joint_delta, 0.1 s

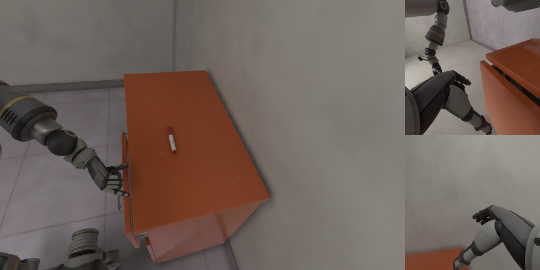R joints 15 18 1 138 -135 46 -137, 546 -109 231, 41 84 -35, 88 -25 41, 81, tips 13 -10 103, 18 89 104, 3 90 105, -11 90 102, -24 88 86. L joints -55 66 24 142 2 0 -31, 395 239 73, 87 -1 -49, 1 100 1, 60, tips 12 10 103, 12 -88 104, 5 -37 62, -8 -34 55, -18 -33 49. Torso joints 199. Camera 475 -77 647, 27 59 -76, 95 -28 12

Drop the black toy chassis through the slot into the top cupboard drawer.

R500500500501500501500500 L491500513504502499502501t500500500i500499500m500500500r500501500l500501501
